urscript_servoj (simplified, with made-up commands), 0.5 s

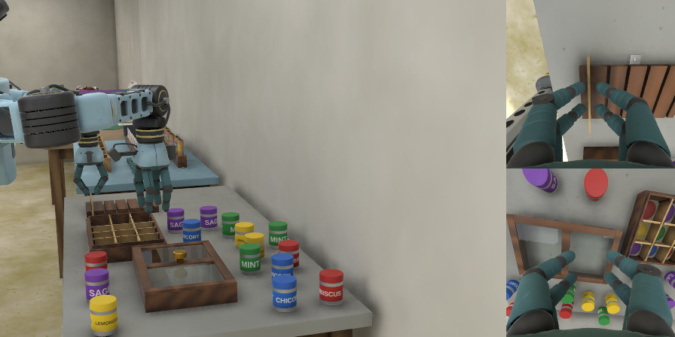R joints 113 77 -108 126 96 -90 -42, 380 -290 161, 0 0 -100, 0 100 0, 41, tips 19 -29 131, 19 29 131, -19 29 131, -19 -29 131. L joints 105 87 -118 128 -97 79 32, 355 329 67, 0 -1 -100, 99 -16 1, 14, tips 19 15 131, 19 -15 131, -19 -15 131, -19 15 131. Torso joints 682. Base. Camera 25 -1636 502, 39 90 -19, 91 -40 -1
right: servoj([1.9695, 1.3452, -1.8904, 2.1945, 1.6816, -1.5733, -0.7357])
right: rq_move(160)
right: set_thumb([0.019, -0.029, 0.131])
right: set_index([0.019, 0.029, 0.131])
right: set_middle([-0.019, 0.029, 0.131])
right: set_ring([-0.019, -0.029, 0.131])
left: servoj([1.8313, 1.5133, -2.0607, 2.2344, -1.6990, 1.3723, 0.5648])
left: rq_move(223)
left: set_thumb([0.019, 0.015, 0.131])
left: set_index([0.019, -0.015, 0.131])
left: set_middle([-0.019, -0.015, 0.131])
left: set_ring([-0.019, 0.015, 0.131])
set_torso([0.682])
set_base([0.000, 0.000, 0.0000])

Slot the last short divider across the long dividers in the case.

left: servoj([1.7819, 1.5059, -2.0863, 2.2072, -1.7401, 1.3132, 0.5783])
